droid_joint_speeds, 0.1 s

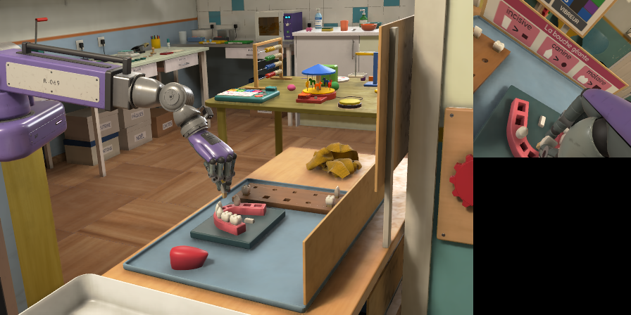R joints 13 81 24 -17 -48 30, 638 -158 99, 0 1 -100, 82 -57 0, 0, tips 15 40 122, 16 61 122, 7 33 71, -8 28 64, -17 31 56. Torso joints 676. Base. Camera 786 -1348 539, -9 95 -30, 100 8 -5

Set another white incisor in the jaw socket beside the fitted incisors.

[0.01, -0.10, 0.005, -0.02, 0.10, 0.03, 1.00, 0.000, 0.000, 0.000, 0.000, 0.000, 0.000, 0.000, 0.000, 0.000, 0.000, 0.000, 0.000, 0.000, 0.000, 0.000, 0.000, 0.000, 0.000, 0.00]
